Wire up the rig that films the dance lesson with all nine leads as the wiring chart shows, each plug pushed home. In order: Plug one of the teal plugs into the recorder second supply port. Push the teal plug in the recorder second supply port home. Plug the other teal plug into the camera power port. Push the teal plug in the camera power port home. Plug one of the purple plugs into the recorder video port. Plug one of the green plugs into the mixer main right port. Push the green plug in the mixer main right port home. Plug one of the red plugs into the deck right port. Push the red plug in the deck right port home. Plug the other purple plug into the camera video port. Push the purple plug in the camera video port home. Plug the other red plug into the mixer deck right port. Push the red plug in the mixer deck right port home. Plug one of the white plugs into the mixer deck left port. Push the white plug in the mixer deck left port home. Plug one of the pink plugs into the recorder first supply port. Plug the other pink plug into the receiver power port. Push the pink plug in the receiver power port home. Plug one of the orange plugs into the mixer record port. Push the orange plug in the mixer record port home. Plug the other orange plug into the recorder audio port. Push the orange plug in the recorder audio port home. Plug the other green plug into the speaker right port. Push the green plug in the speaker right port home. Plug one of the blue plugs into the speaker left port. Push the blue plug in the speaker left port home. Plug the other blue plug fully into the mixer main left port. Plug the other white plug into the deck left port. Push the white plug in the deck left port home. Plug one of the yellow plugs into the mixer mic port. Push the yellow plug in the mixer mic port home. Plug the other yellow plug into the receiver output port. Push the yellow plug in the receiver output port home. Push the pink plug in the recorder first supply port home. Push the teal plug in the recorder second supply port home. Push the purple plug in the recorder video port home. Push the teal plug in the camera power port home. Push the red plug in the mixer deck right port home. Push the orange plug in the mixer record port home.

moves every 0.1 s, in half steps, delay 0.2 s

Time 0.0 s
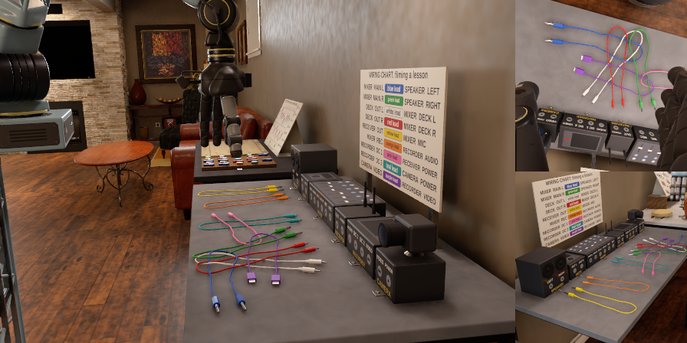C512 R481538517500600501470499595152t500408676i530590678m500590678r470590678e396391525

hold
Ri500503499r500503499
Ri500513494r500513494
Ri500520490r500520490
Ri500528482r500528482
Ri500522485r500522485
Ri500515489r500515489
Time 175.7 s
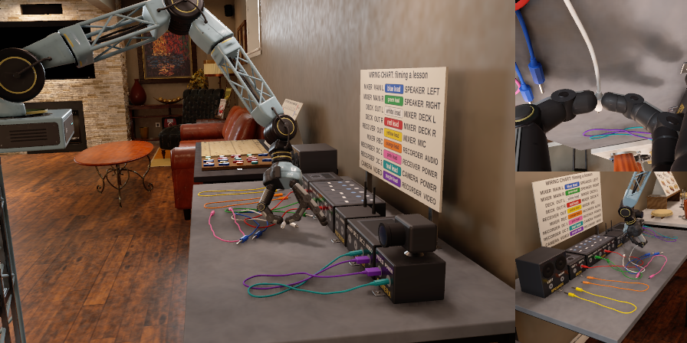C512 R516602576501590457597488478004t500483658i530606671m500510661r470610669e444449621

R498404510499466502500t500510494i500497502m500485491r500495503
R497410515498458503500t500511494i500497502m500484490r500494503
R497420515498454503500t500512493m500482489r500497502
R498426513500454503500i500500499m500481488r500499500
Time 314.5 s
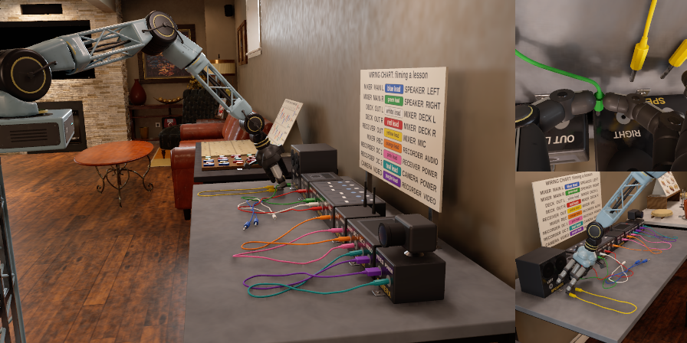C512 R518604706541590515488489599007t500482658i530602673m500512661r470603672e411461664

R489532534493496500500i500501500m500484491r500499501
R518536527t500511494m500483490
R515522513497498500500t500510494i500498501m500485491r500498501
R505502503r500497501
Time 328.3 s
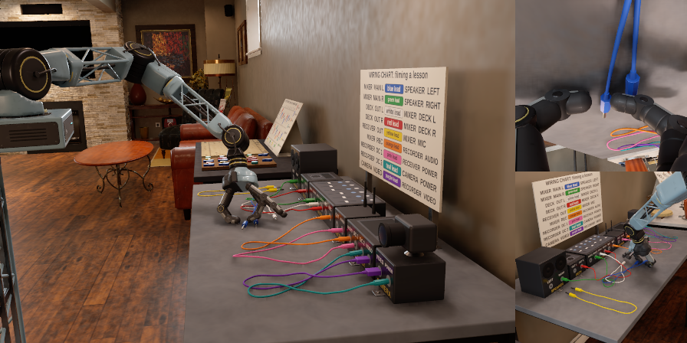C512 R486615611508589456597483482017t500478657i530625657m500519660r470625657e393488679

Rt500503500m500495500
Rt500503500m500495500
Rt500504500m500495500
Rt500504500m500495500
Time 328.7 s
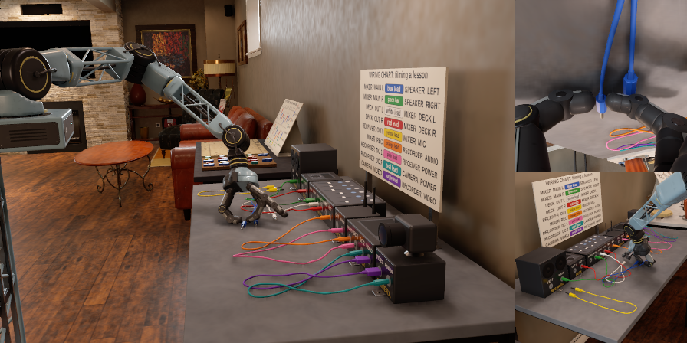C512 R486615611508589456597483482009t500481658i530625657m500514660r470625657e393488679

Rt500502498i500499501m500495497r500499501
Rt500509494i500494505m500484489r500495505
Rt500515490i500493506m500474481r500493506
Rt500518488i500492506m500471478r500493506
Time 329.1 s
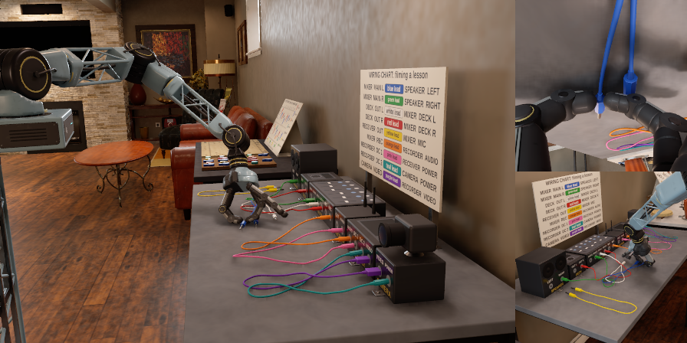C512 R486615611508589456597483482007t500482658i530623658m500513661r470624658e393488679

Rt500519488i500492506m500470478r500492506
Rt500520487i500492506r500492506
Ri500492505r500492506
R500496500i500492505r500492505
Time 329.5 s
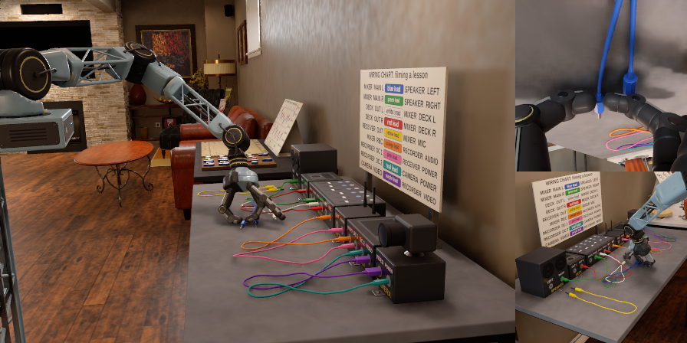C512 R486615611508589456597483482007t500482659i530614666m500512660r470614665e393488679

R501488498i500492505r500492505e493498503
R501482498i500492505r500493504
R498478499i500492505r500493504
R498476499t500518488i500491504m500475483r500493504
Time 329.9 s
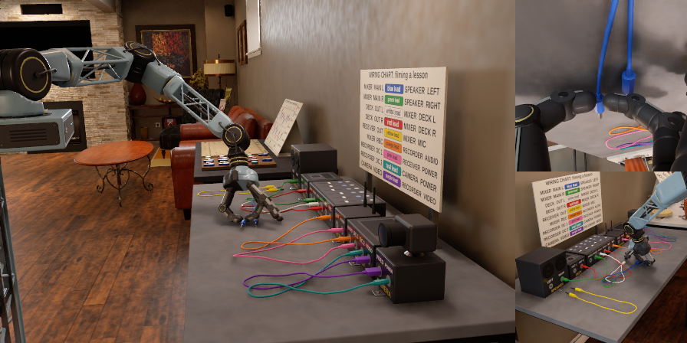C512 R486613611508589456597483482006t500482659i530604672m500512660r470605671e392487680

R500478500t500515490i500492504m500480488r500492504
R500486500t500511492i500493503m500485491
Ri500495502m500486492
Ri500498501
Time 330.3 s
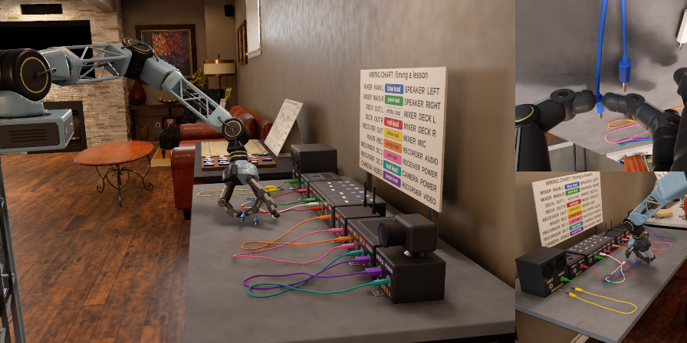C512 R486609611508589456597483482006t500482660i530594677m500511660r470597676e392484680

hold
R500498500500498500500t500511493i500502499r500499500
R497494505499488502500
R492488514500478503500
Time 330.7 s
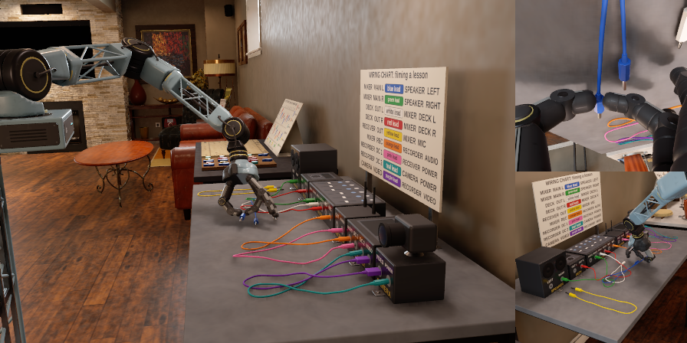C512 R486609611508589456597483482006t500482659i530593677m500512661r470595676e391484680

R489480522501466506500e478460504
R487476525501458506500t500513492m500482489e474446502
R488478531499454504500t500514490m500480487
R489480534498454503500t500516489m500477485
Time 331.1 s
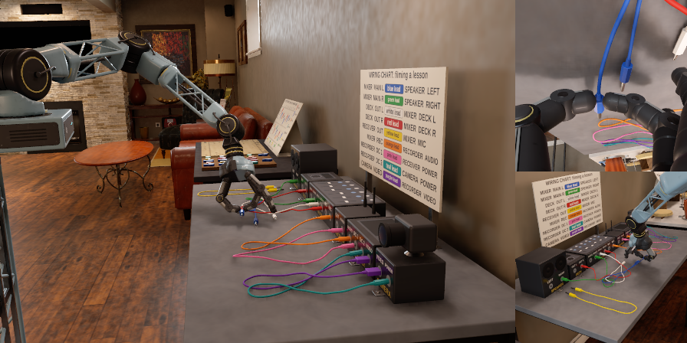C512 R484605615515590459599486505006t500482659i530594677m500512661r470595676e387475680

R491486538498454503500t500518487m500474482
R493490541499456502500t500520486m500472480
R493494541500456500500m500471479
R492494546502454501500
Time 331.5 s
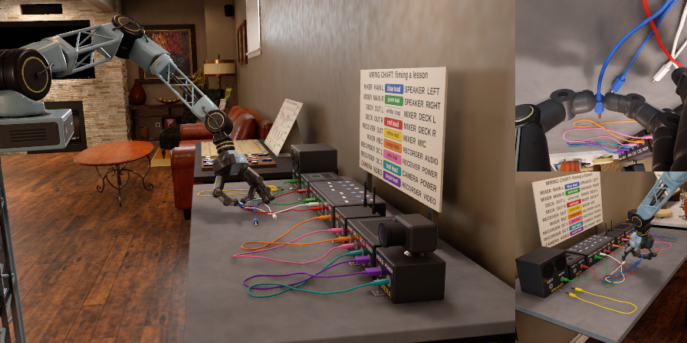C512 R482602623526590465592488538006t500482659i530594677m500512661r470595676e384462678

R494496547502454501500
R498496545500454500500
R496498544500454500500
R497498547502454501500
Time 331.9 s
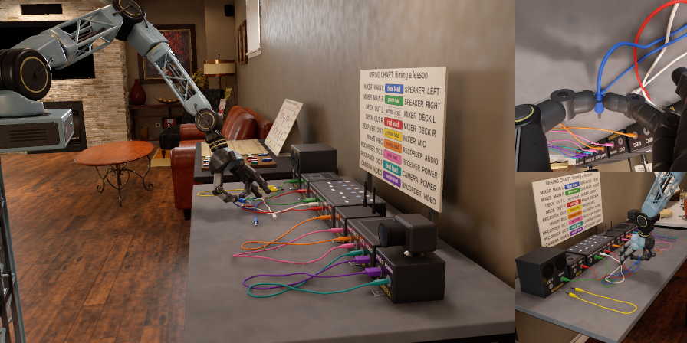C512 R481601633536590475574488566006t500482659i530594677m500512661r470595676e389447670

R499498546503454500500
R499498546503454500500
R501498547502454501500
R503498548502454501500e566468427
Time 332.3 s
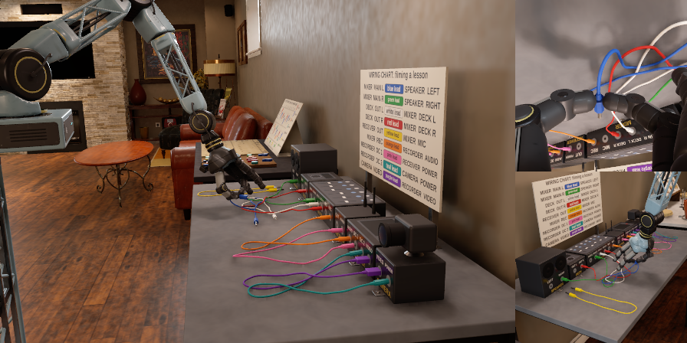C512 R481601643543590489547488587006t500482659i530594677m500512661r470595676e403434656

R504500547502454501500e565476428
R504500547502454501500e563484432
R504502549502454501500e558490438
R506502553502454501500e554498445
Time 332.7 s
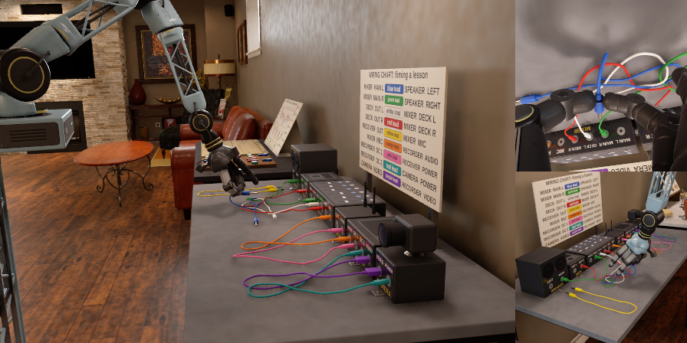C512 R482601654544590503515489598006t500482659i530594677m500512661r470595676e414429643

R510504556502454501500e550502450
R511504561502454501500e548508453
R515504569502456501500e546514459
R517504573502458501500e541518465
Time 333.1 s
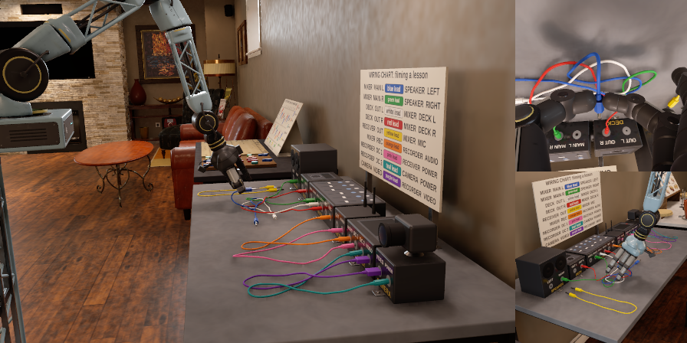C512 R483601667540590518482489598006t500482659i530594677m500512661r470595676e422430635

R519504577502462501500e537522475
R521504578502468501500t500521485e534526480
R522504577500472503500e531528487
R520504575500476503500e525530496
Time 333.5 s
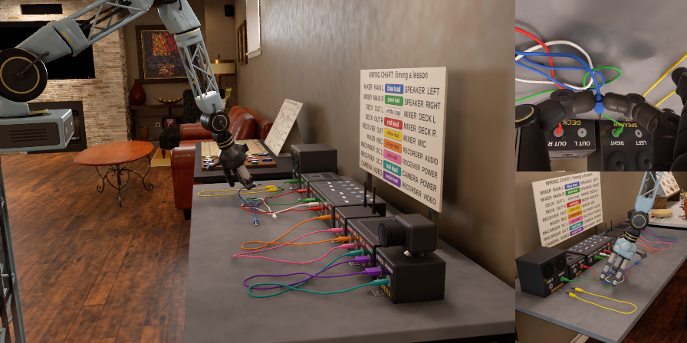C512 R487601683534590528455489589006t500482659i530594677m500512661r470595676e429434631

R522502574502482501500e517530504
R519504574503488500500t500520486m500473482r500499500
R518502571t500518487i500499500m500476484
R518502569502502501500t500515489i500496502m500481488r500496502e487530540
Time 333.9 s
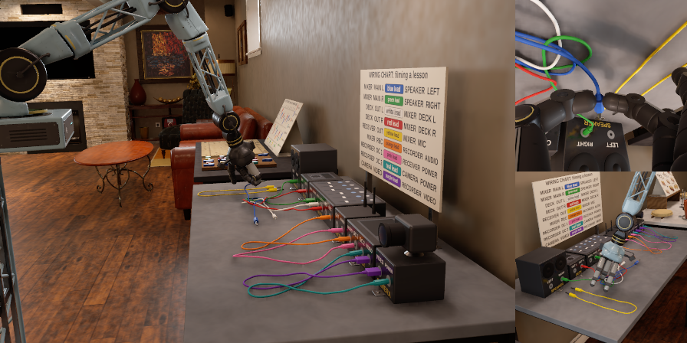C512 R492602700529590533444488582006t500482659i530594677m500512661r470594676e431441633

R518500569502508501500t500511492m500486492r500496502e479530547
R519500570501512498500i500499501r500498501e467534560
R517502570501514498500t500512492i500502499m500484491r500501499
R515502569501516498500t500513491m500481488r500503499
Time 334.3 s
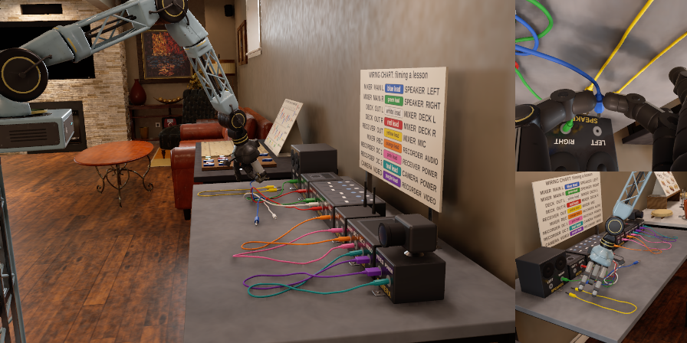C512 R496603714529590532447488584006t500482659i530591678m500512662r470591678e427447643

R519502567498516499500t500515490i500502499m500478486r500503499
R518502569498514499500t500517488i500502499m500475483
R519502567500516497500t500519487m500473481
R522504559500520497500t500518487
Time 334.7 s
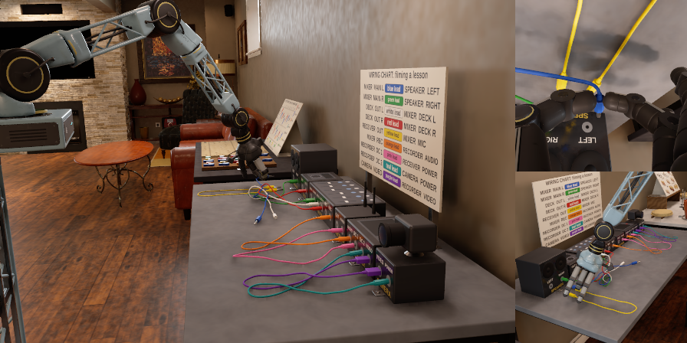C512 R499603728532590528456488589006t500482659i530593677m500512662r470594677e418456656

R529510535495528497500
R533518509492534497500t500520485m500470478
R530516492492530494500
R525510486493524495500t500520486
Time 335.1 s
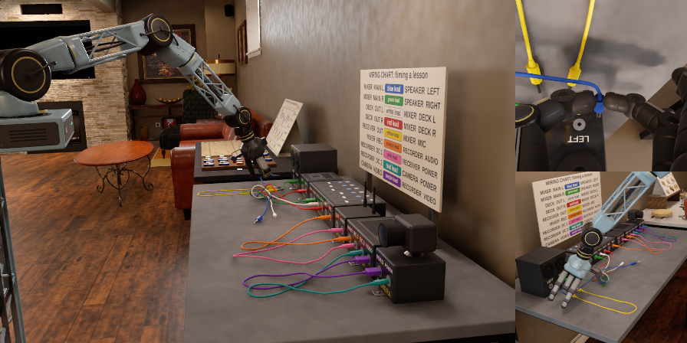C512 R505606736537591518474491596006t500482659i530594676m500512662r470594677e409469668

R514506490
Rt500519487m500472480
Rt500517488i500499500m500474482r500499500
Rt500514491i500496502m500479487r500496501
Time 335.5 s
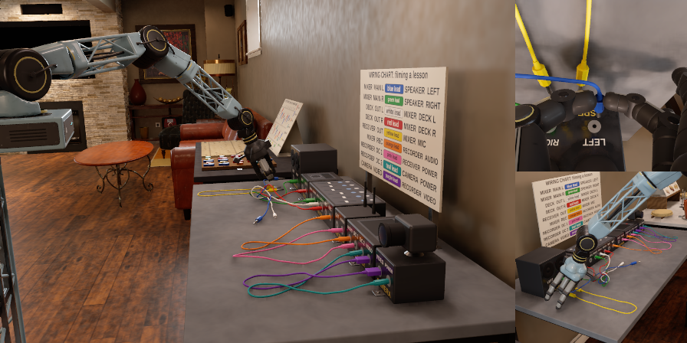C512 R509608734540591512484494599006t500483659i530594676m500512662r470594677e406476671

Rt500510493i500496502m500485491
Ri500498501r500499500
R501498498500502500500i500501499r500502499
hold
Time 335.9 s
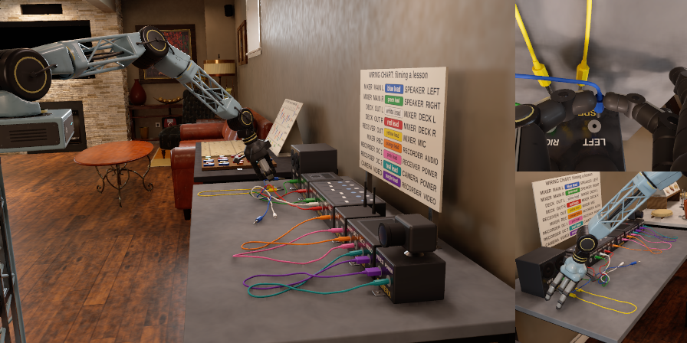C512 R509608734541591512484495599006t500482659i530591678m500512662r470590678e406476671

R518494498501502496500
R537490499500502493500i500502499r500502499
R540496499
R532504500500500497500
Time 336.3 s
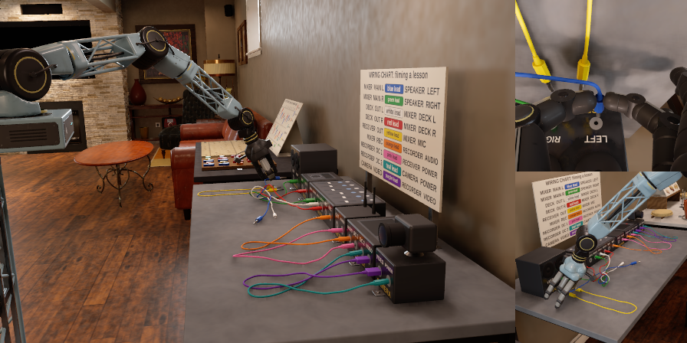C512 R512606734543590511486495599006t500482658i530593677m500512662r470593677e406477671

R522506503501500498500
R515504503
R509502501501500498500
hold
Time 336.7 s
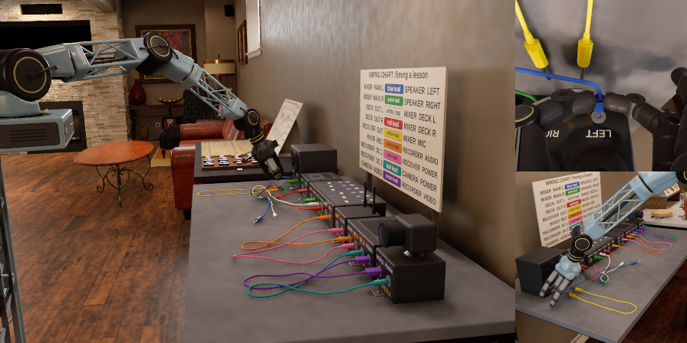C512 R518607734544589511486495599006t500482658i530593676m500512662r470594676e409482670

Rt500512492i500501500m500482488r500501500
Rt500510494m500485491
R501500498
R507500500
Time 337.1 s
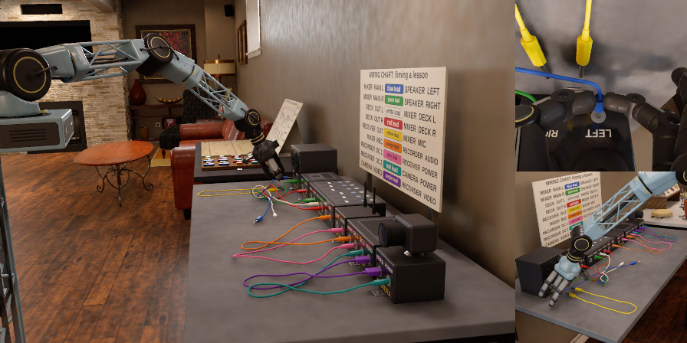C512 R518607734545589511485495599006t500482659i530594676m500512662r470595676e409482670

R514500500m500485490
R517498500
R516498501t500512492m500482488
R515498503t500514491m500479486
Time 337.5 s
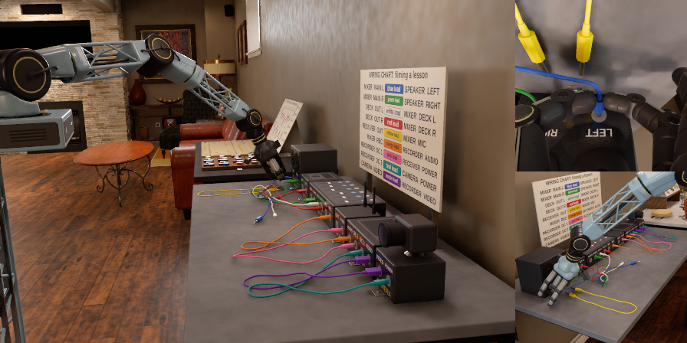C512 R520608734544589511485495599006t500482659i530594676m500512661r470595676e411483669

Rt500515490m500476484
Rt500517488m500473481
Rt500519487m500471479
hold
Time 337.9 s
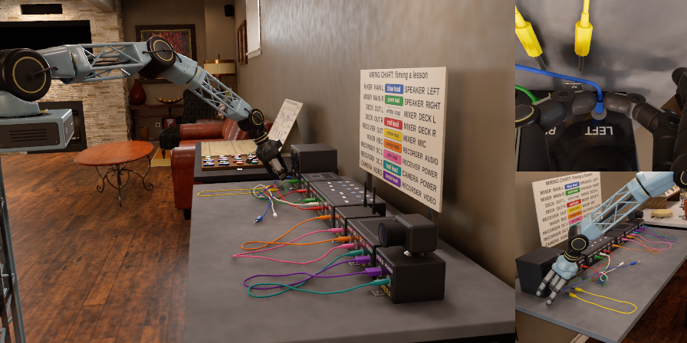C512 R522607735545589511486495599006t500482658i530594676m500512661r470595676e412485669

Rt500509494m500485491
Rt500499500m500499500
Rm500501500
R501500498t500499500
Rt500498500m500502500
Rm500502500
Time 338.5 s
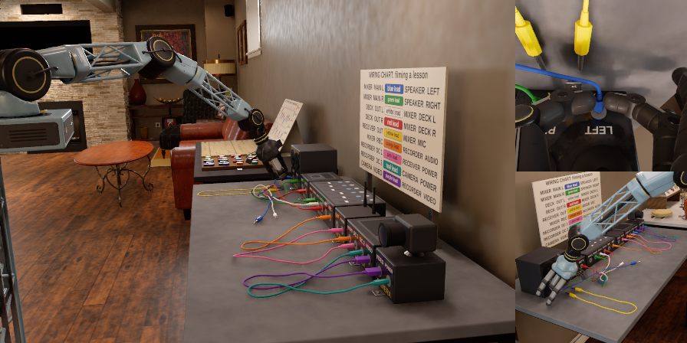C512 R522607735545589511486495599008t500482658i530594676m500513661r470595676e412484669

Rm500503500
Rm500502500
Rt500501500i500507497m500502500r500507497
Ri500518490m500501499r500518490
R496500499499498502500t500502500i500520489m500500499r500520489
R488502499499496504500i500518488r500518488
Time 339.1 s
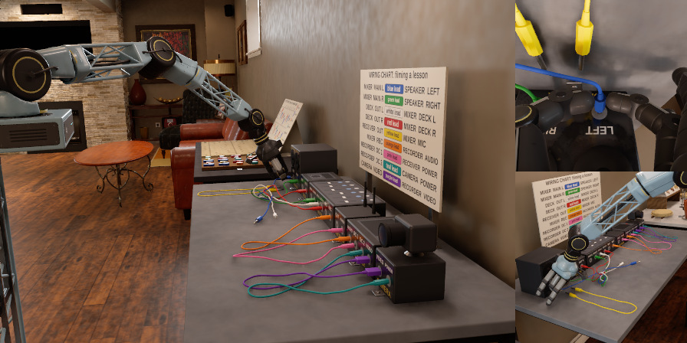C512 R522607734545589511486495599012t500480658i530598675m500516661r470598675e412484669

R487506498499492504500i500514490r500513490
R488510496499490504500i500509492r500509493
R494508498499492504500i500506495r500506495
R498502499i500503497r500503497e500502500
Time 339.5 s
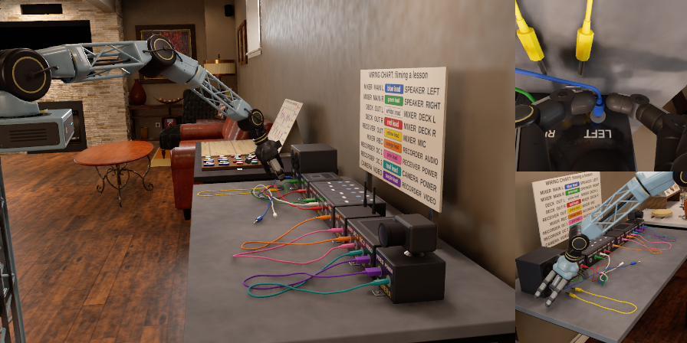C512 R520608734542590512482495598011t500482658i530620661m500516661r470619661e413483668

Re497500500
Ri500501499r500501499
hold
hold
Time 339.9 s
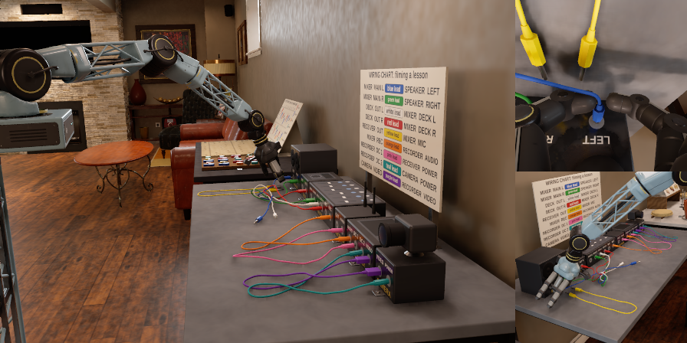C512 R519609734540591513479495598011t500482658i530624658m500516661r470624658e414483667

Rt500503499m500496499
Rt500505499m500494499
hold
Rt500504500m500495500
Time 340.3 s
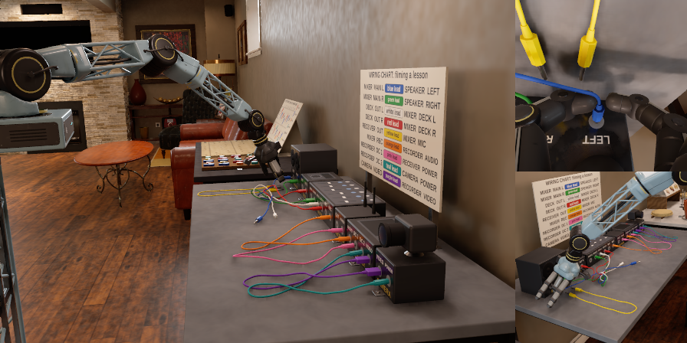C512 R519609734540591513479495598006t500484658i530625657m500513660r470624657e414483667

Rt500504500m500495500
Rt500504500
Rt500505499m500494499
Rt500505496i500498502m500491495r500498502
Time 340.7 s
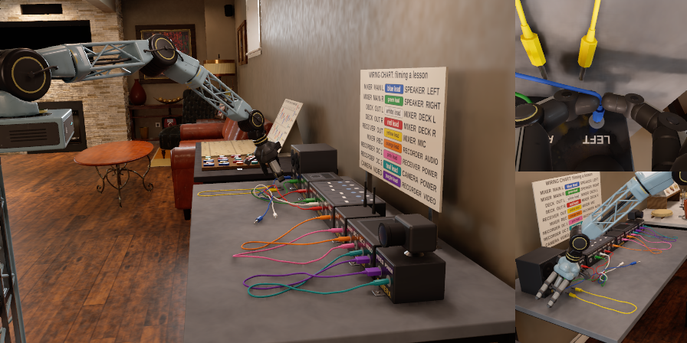C512 R519609734540591513479495598000t500486659i530625657m500510661r470624657e414483667

Rt500509494i500493506m500485491r500493506
Rt500510493i500493506m500484490r500493506
Ri500492506r500492506
Ri500492506r500492506
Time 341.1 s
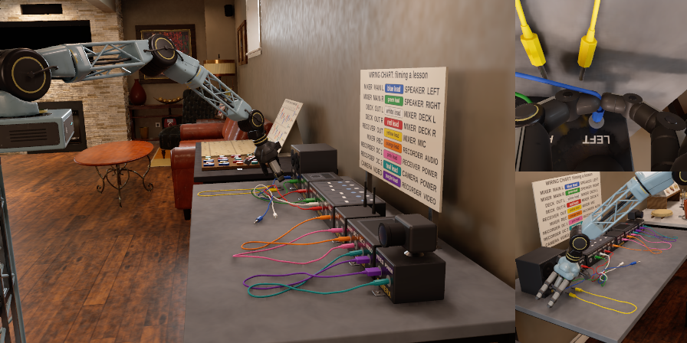C512 R519609734540591513479495598000t500488658i530620661m500508660r470619661e414483667

Rt500509495i500492506m500487492r500492506
Ri500492505r500492505
R503500500i500492505r500492505
R510498500i500492505r500492505
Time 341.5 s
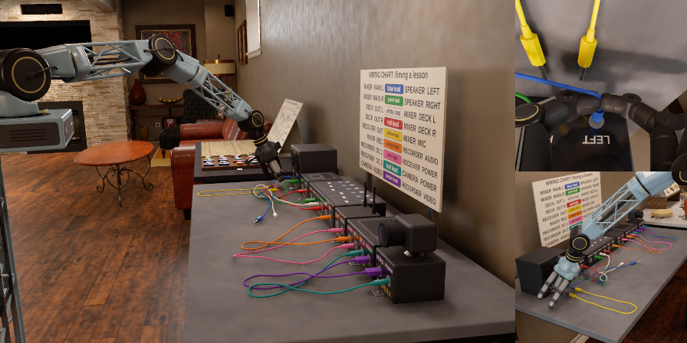C512 R519609734540591513479495598000t500488658i530611668m500507660r470610668e414483667

R516498501t500510494i500492505m500485491r500492505
R522498501t500511493i500492505m500482489r500492504
R524498500t500513492i500494503m500480487
R527498500t500515491m500477485r500496502
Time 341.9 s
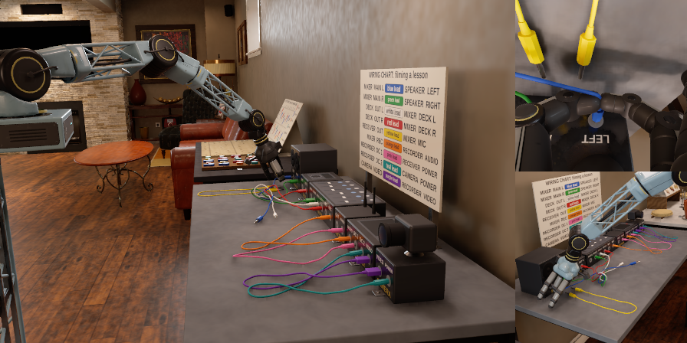C512 R520609735540591513479495598000t500488657i530601674m500507659r470601674e414484667

R526498498t500516489m500475482r500496502
R520498497t500518488i500498501m500473480
Ri500497501
Rt500517489r500499500
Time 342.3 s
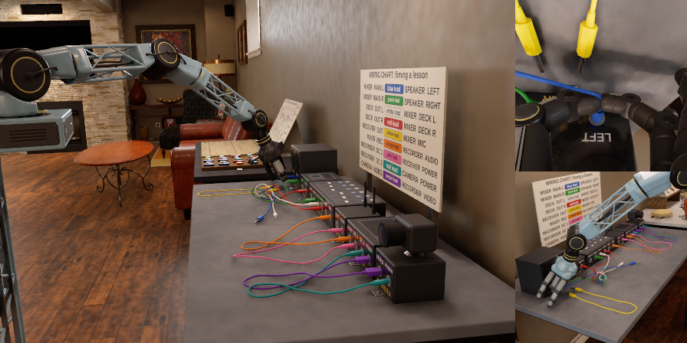C512 R522609735540591513479495598000t500489657i530597675m500506658r470596676e416486666

hold
R514496500
R519496501
hold
R520492499
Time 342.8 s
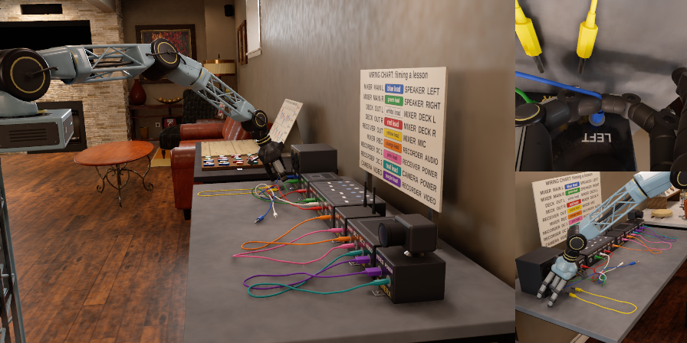C512 R522609735540591513479495598000t500490656i530594676m500506658r470594676e416487666

hold
R520496499
R520498499
R520496499
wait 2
R511496498t500514491i500502499m500476484r500502499
R502494497t500504496i500513493m500490493r500513493
R501494496t500491500i500517491m500508500r500523487
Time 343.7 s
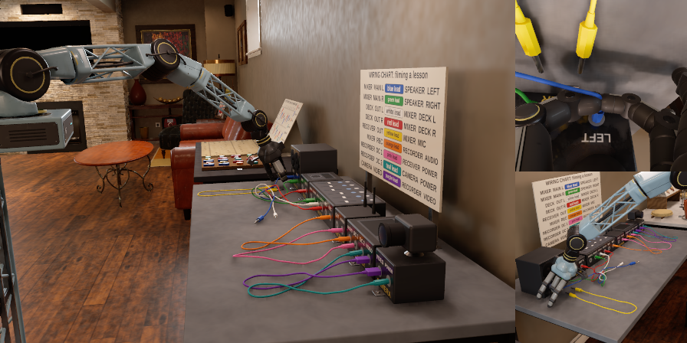C512 R522609735541590513479495598000t500490656i530594676m500506658r470594676e416486666

R501494496t500485502i500522486m500516502r500527482
R501488496t500484503i500519487m500518502r500518487
R495482497t500489501i500514489m500514501r500510492
R490478500t500496500m500505500
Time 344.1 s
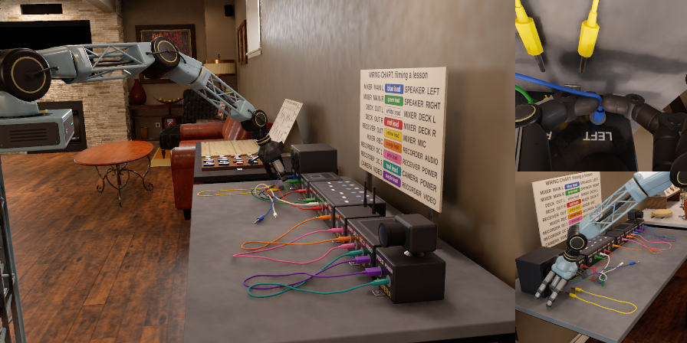C512 R523608734541590513479495598012t500481657i530613666m500516659r470618662e416484666

R486470500500502500500i500503497m500499500
R469460481500508500500t500501500m500498500
R451450458500514500500
R437448436502524501500e431404518
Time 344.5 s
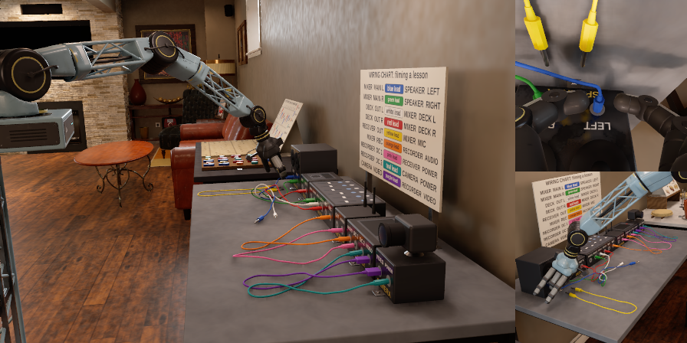C512 R520603734541590513480495598027t500474658i530624657m500524660r470625657e412476667

R434456420502534501500
R449472406502546501500
R468482397500556500500
R488492396500560500500
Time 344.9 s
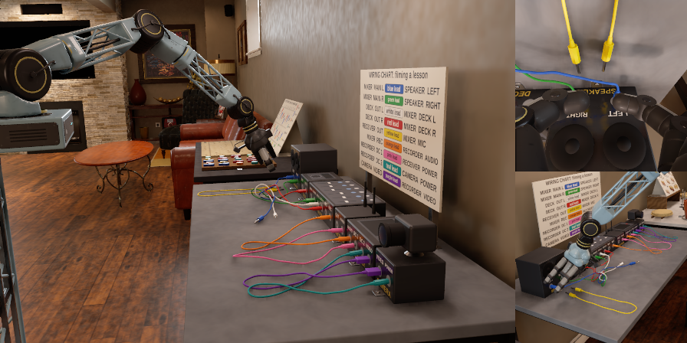C512 R507594720543590507499492600025t500475658i530624657m500523660r470625657e398458671

R497498400500562500500
R501500401500562500500
R502502399501562498500e476528520
R504500400501562498500e483532517
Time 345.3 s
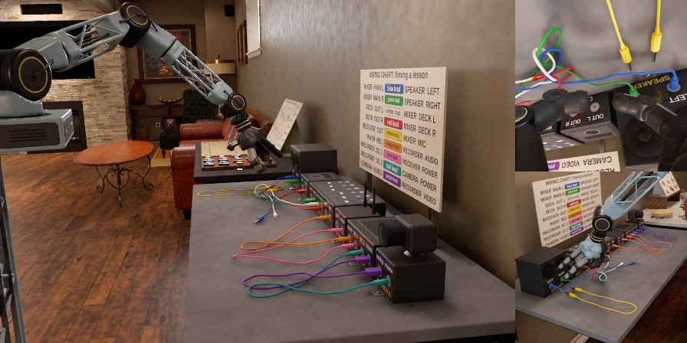C512 R504592698542590491541490591025t500475658i530624657m500523660r470625657e390458674

R504500400501562498500
R503502402501562498500
R501500401500562497500
R500500400500562497500
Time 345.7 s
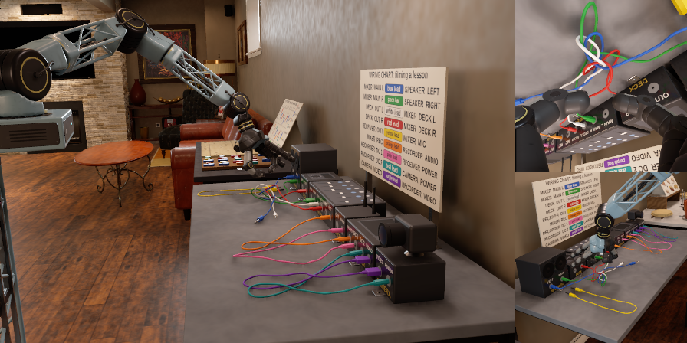C512 R505592677535590475576488563025t500475658i530624657m500523660r470625657e389463677

R501500401500562497500e519534501
R504500400500562497500
R502502399500560497500
R501510401500558497500
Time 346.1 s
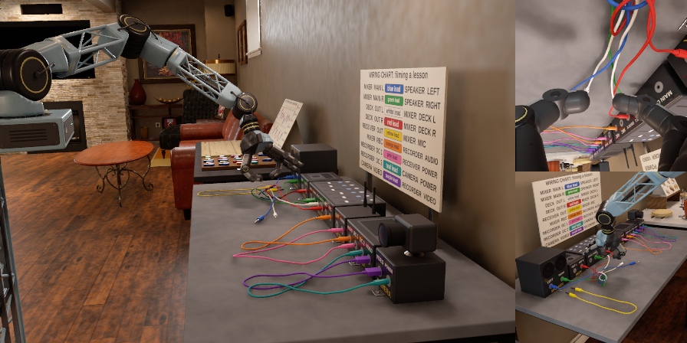C512 R505592656523590462596486523025t500475658i530624657m500523660r470625657e393469677

R497522403500554497500
R495536413498544499500e540542489
R495546428498534499500
R492546445498524499500
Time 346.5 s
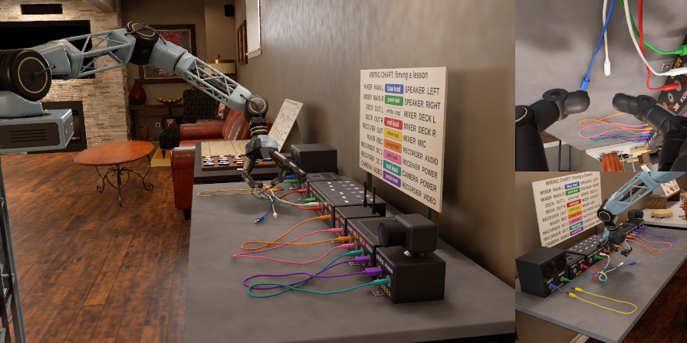C512 R504595635508590456597483482025t500475658i530624657m500523660r470625657e401475674

R494536459498516499500
R496520478
hold
hold
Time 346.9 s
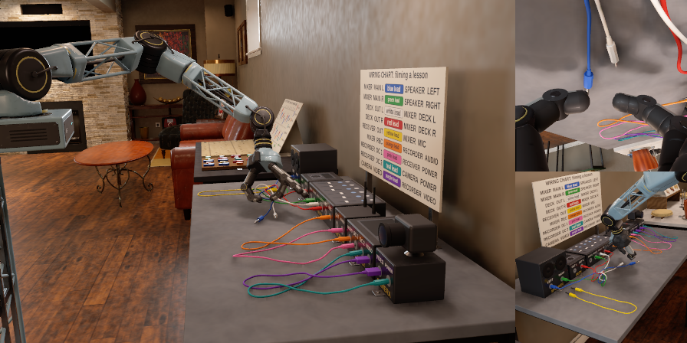C512 R503604624501589455593482467025t500475658i530624657m500523660r470625657e406481672

hold
R494522498502506504500
R488542499504510508500
R490548498503510507500
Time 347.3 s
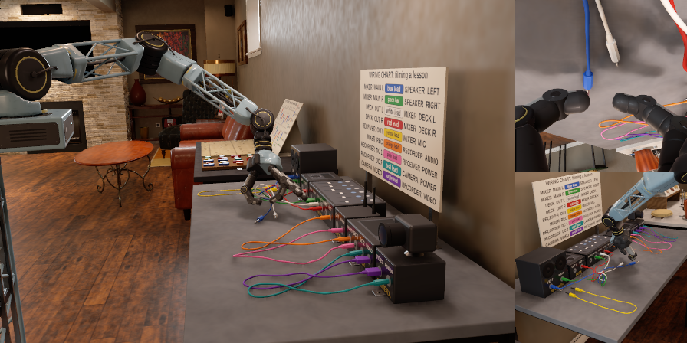C512 R502605624499589455592483466025t500475658i530624657m500523660r470625657e407481671

R492538501502508504500
R493532500
R498526499i500497503e506524499
R500516500i500494506e506518499
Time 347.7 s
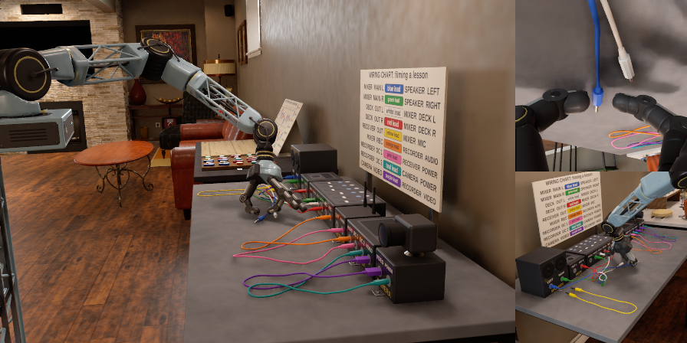C512 R500614624494590456591487460025t500475658i530630652m500523660r470625657e411486670

Ri500492508
Ri500490509
Ri500489510
Ri500491509m500499500
